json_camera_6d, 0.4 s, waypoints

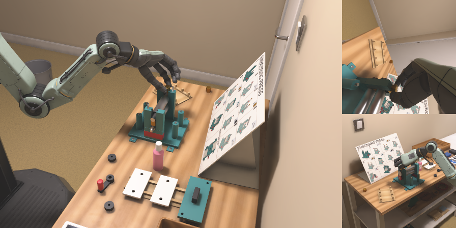R -15 -105 1139, 61 76 23, 44 -57 69, 25, tips 26 37 149, 27 74 151, 5 88 150, -16 89 145. Camera 774, 5 -79 -61
{"arm": {"position": [-0.015, -0.105, 1.139], "rotation": [-0.659, 0.321, 0.680, 0.440, -0.569, 0.695], "gripper": 0.025, "thumb": [0.026, 0.037, 0.149], "index": [0.027, 0.074, 0.151], "middle": [0.005, 0.088, 0.150], "ring": [-0.016, 0.089, 0.145]}}

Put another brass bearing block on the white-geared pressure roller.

{"arm": {"position": [-0.016, -0.097, 1.145], "rotation": [-0.660, 0.326, 0.677, 0.442, -0.560, 0.701], "gripper": 0.010, "thumb": [0.026, 0.048, 0.146], "index": [0.026, 0.063, 0.147], "middle": [0.006, 0.088, 0.150], "ring": [-0.016, 0.089, 0.145]}}
